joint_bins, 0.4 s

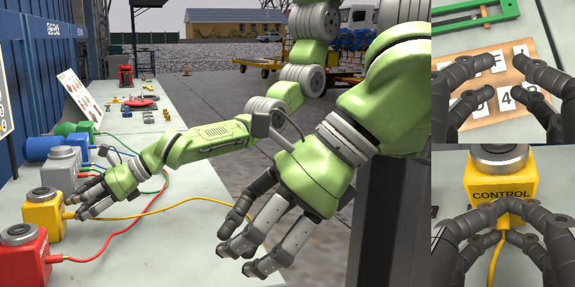R joints -28 14 36 41 -29 -45 151, 744 35 65, 88 0 -47, -1 -100 -1, 0, tips 18 0 146, 18 8 148, -18 9 146, -18 -9 146. L joints 51 -15 85 49 78 -122 78, 494 480 199, 62 -16 -77, -25 -97 0, 16, tips 18 16 147, 18 -16 147, -18 -16 147, -18 16 146. Torso joints 737. Base. Camera 596 829 427, -20 -94 -28, -98 21 -1

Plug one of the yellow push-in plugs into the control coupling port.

128 128 128 128 128 128 128 0 128 128 128 128 128 128 128 128 128 128 128 128 128 128 128 128 128 128 128 33 128 128 128 128 128 128 128 128 128 128 128 128 128 128 128 128
